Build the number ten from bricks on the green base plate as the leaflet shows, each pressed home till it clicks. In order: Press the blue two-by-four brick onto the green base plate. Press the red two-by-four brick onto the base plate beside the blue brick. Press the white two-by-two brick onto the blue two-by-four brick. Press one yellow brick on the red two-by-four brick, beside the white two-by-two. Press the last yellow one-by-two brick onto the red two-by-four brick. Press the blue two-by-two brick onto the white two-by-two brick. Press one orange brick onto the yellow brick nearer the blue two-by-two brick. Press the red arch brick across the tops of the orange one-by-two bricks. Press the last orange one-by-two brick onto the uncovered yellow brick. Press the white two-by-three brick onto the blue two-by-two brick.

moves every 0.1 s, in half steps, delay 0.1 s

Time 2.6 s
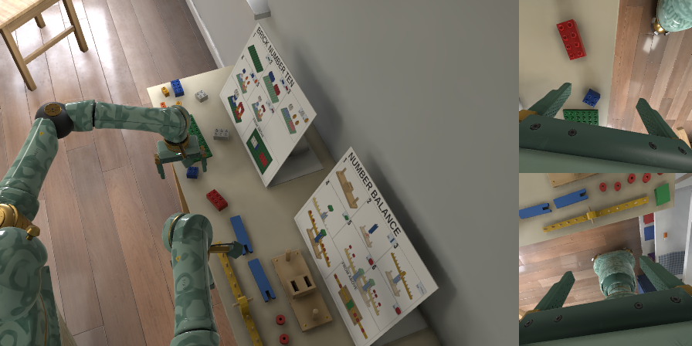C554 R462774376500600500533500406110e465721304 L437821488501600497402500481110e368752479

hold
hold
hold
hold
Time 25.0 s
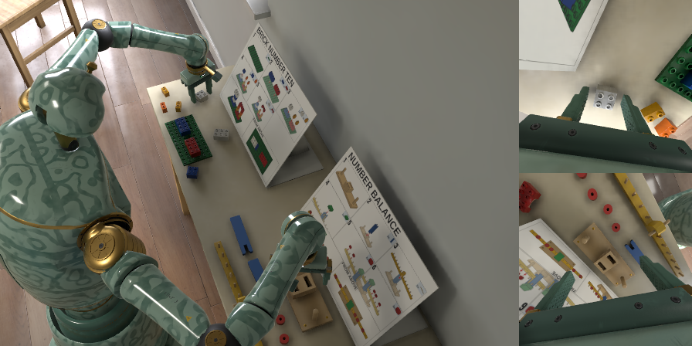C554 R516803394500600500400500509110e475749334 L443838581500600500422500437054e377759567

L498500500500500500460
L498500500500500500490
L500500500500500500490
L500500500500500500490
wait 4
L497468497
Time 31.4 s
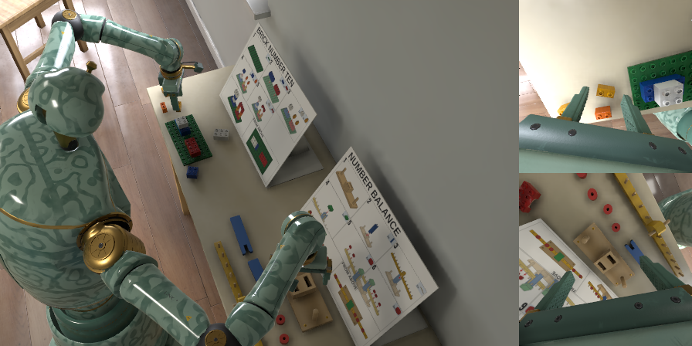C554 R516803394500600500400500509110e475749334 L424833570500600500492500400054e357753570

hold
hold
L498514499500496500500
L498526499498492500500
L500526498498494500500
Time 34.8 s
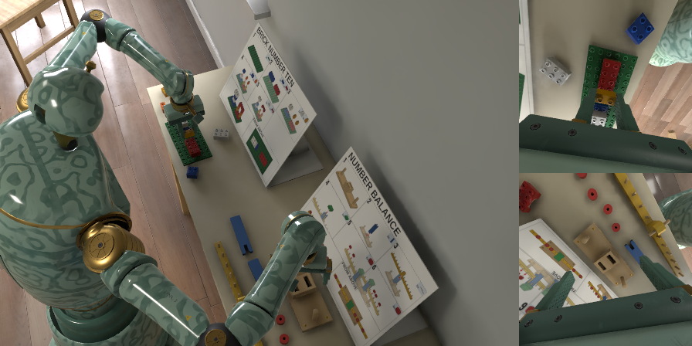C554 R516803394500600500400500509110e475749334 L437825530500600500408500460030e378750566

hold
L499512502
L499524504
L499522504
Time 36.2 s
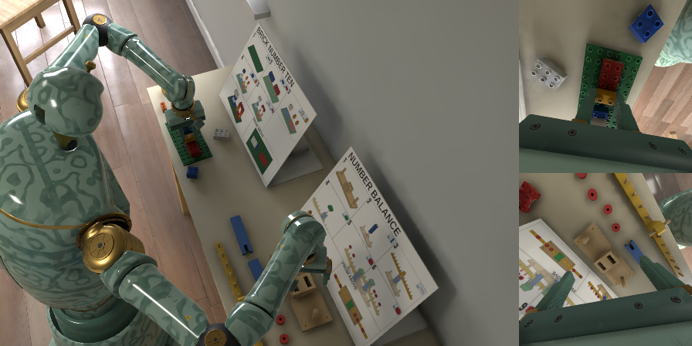C554 R516803394500600500400500509110e475749334 L437832530500600500408500460030e379754566

hold
hold
hold
L500506500
L500500500500498500517
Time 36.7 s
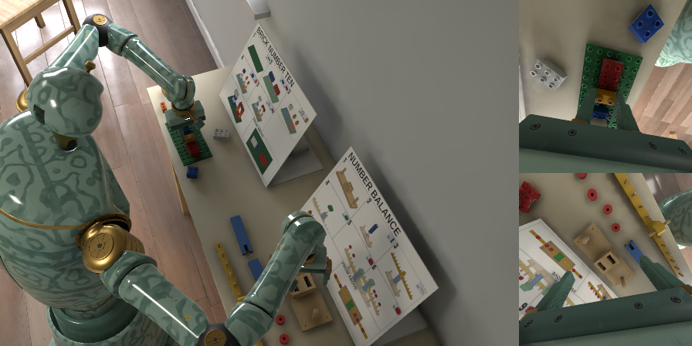C554 R516803394500600500400500509110e475749334 L437832530500600500408500460030e379754566

hold
hold
hold
L498494500500500500507
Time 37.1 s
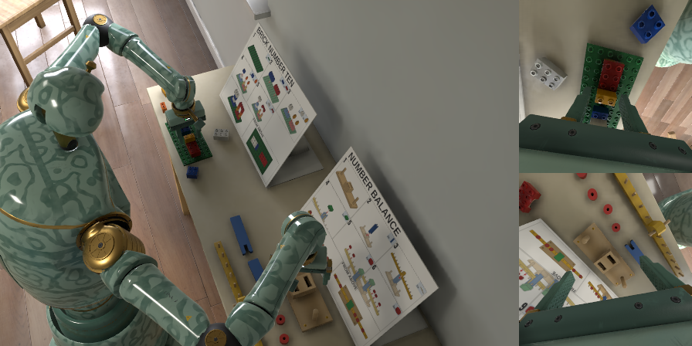C554 R516803394500600500400500509110e475749334 L437832530500600500409500460047e379754566

L497468505500492500500
L493442514500480500500
L480446544500456498500
L466466577500434500500
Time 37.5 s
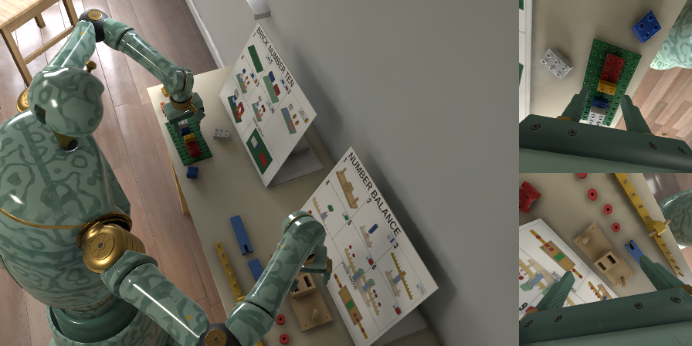C554 R516803394500600500400500509110e475749334 L436824533500600500414500450054e377750567

L458484595500426500500
L457494599500426500500
L456504598500426500500
L456508598500424500500e447502501
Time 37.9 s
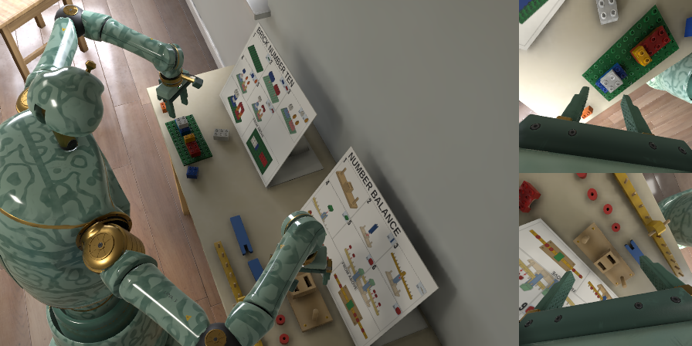C554 R516803394500600500400500509110e475749334 L427821553500600500453500412054e361748569

L456514596502424501500
L458518595502426501500
L458522595502426500500
L458528589502428500500
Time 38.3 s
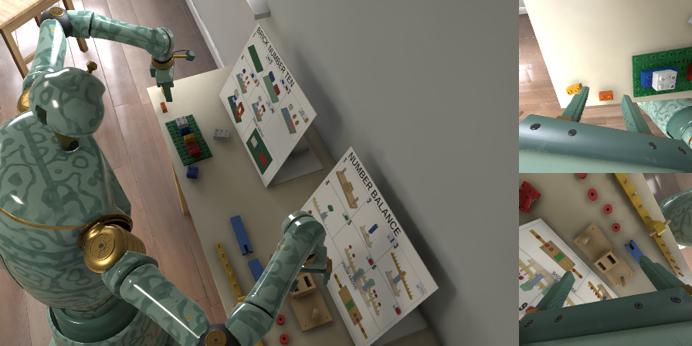C554 R516803394500600500400500509110e475749334 L419824571500600500502500400054e350750569

L468536570502438500500
L479540549502450500500
L488524526502470500500
L496506507
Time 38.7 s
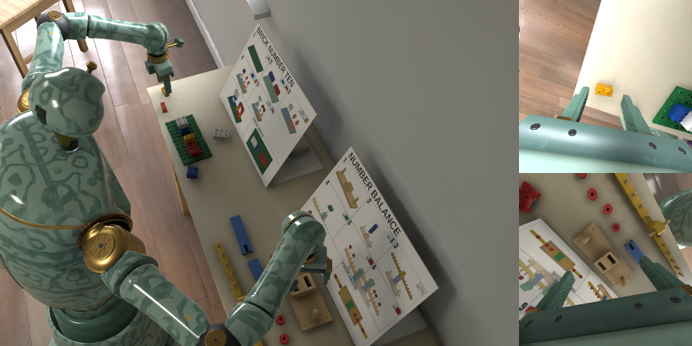C554 R516803394500600500400500509110e475749334 L412832587500600500548500413054e347753569

hold
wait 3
L500500498
hold
hold
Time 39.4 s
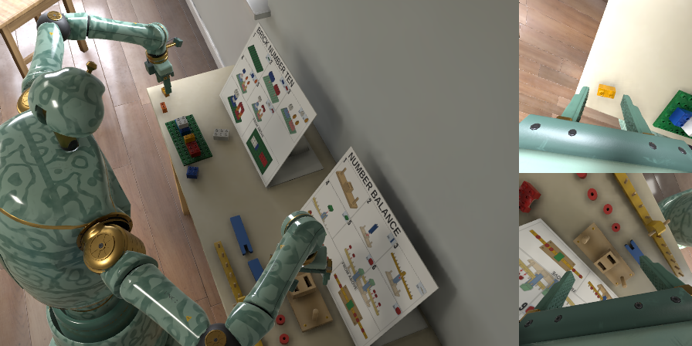C554 R516803394500600500400500509110e475749334 L412833588500600500552500415054e346753569

hold
L500514498498500500500
L499528496
L500526498
L500516498
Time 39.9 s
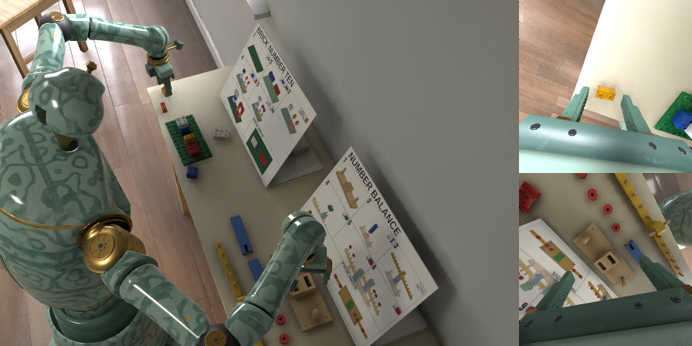C554 R516803394500600500400500509110e475749334 L412835588500600500552500415054e348754569

L500508498
hold
hold
L500498500500500500460
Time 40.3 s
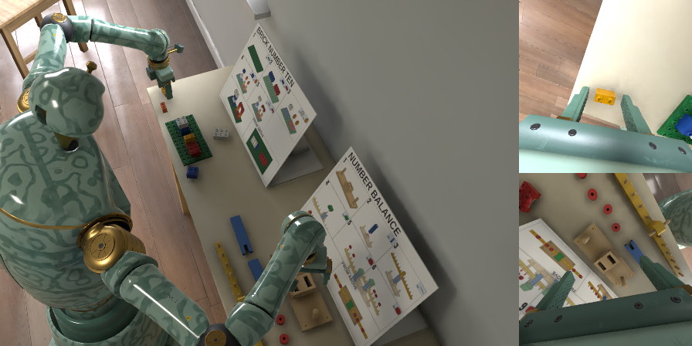C554 R516803394500600500400500509110e475749334 L412838587500600500552500415054e348755569

L500498500500500500460
L500498500500500498460
L498500500500500498490
L498500499500500500490
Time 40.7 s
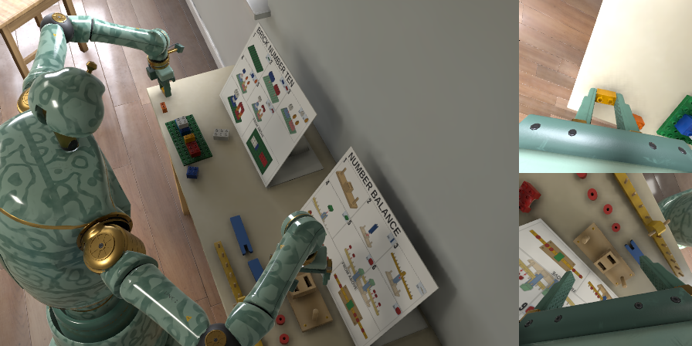C554 R516803394500600500400500509110e475749334 L412838587500600500552500415031e348755569

L500498498500500500490
hold
hold
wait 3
L500468494500508500500e496482499
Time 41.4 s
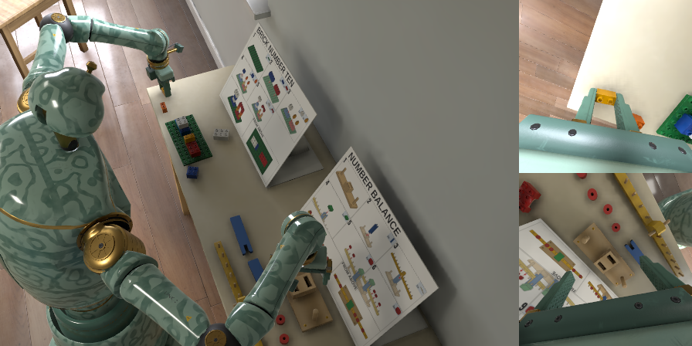C554 R516803394500600500400500509110e475749334 L412838587500600499552499415030e348755569

L508436482500522502500e491474498
L524432447500544502500
L538446412500564502500
L548460393500574500500
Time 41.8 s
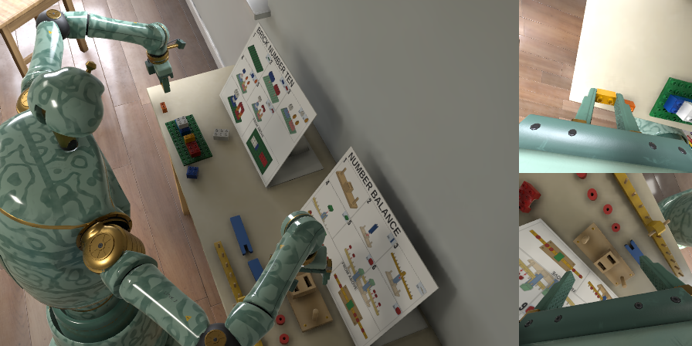C554 R516803394500600500400500509110e475749334 L413829584500600500541500409030e347751569

L550470386498578500500
L551478384498578500500
L551484382498578500500e572482499
L550492380498578500500e581484494
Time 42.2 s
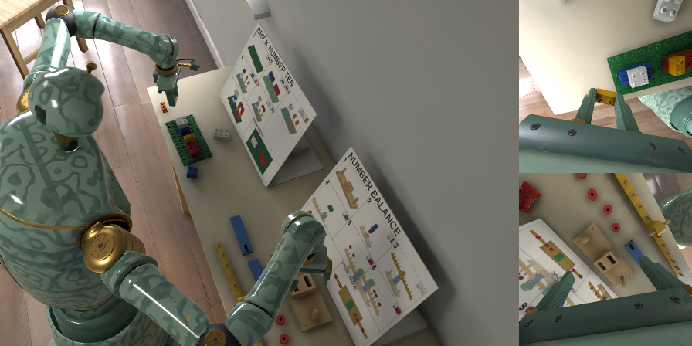C554 R516803394500600500400500509110e475749334 L425821558500600500479500402030e356748570

L550496380500578500500e592490487
L550502380500576500500e597496482
L548512387498574499500e595506476
L539522410498564499500
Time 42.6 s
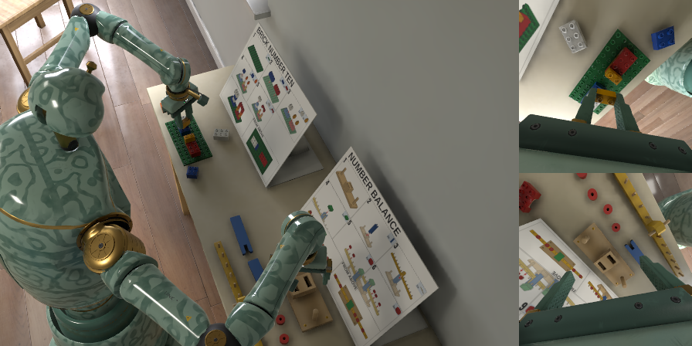C554 R516803394500600500400500509110e475749334 L435820533499600501429500430030e376746567

L526530438498550499500
L513520468500528498500
L503506489
L500500498
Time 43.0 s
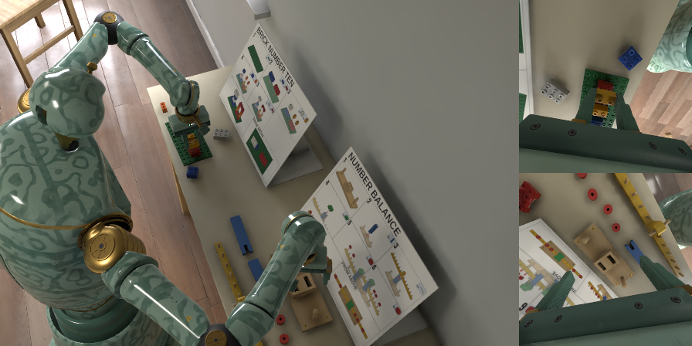C554 R516803394500600500400500509110e475750334 L442825519500600500408500460030e389749563

hold
hold
hold
L499512502500502500500
L499524504
